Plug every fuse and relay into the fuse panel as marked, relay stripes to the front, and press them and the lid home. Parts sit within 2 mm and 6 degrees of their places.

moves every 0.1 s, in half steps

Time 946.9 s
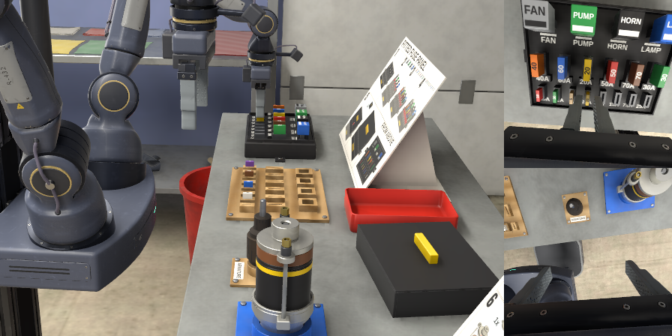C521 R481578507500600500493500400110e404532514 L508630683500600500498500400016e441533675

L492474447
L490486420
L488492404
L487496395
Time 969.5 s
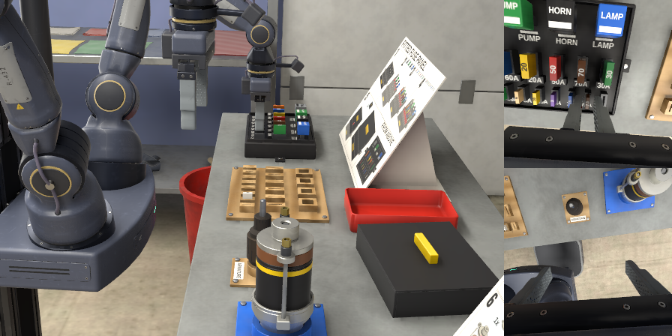C521 R481578507500600500493500400110e404532514 L508634665500600500498500400016e442533673

L500496500
L499480497
L496466488
L494468461
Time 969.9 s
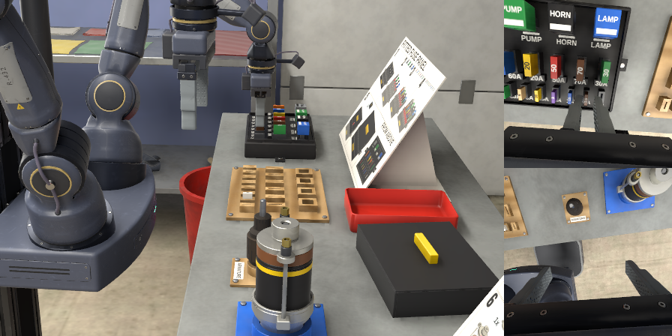C521 R481578507500600500493500400110e404532514 L508630664500600500498500400016e440532673

L492482430
L491490407
L490494394
L489498391
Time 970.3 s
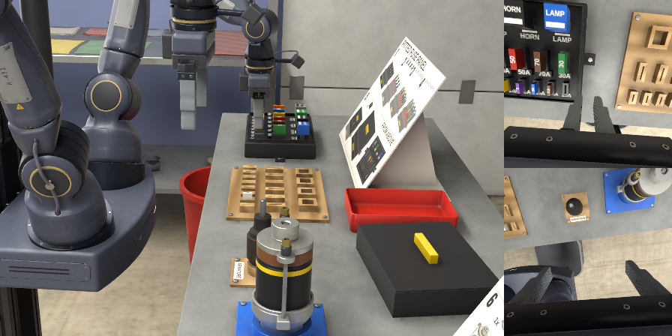C521 R481578507500600500493500400110e404532514 L507627646500600500498500400016e442532670

L489498391
L489498390
L490498392
L490500394e545506469
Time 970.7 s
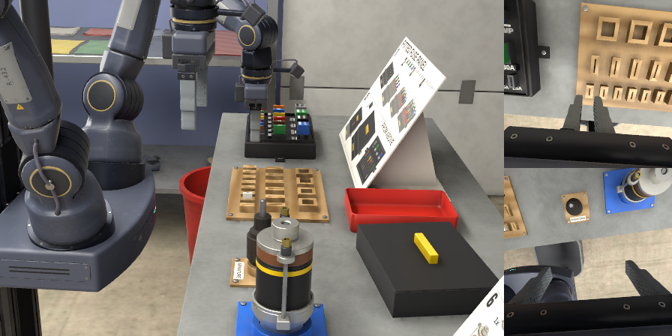C521 R481578507500600500493500400110e404532514 L505627626500600501498501400016e450532665

L489500391
L490500394
L488500393
L488506393
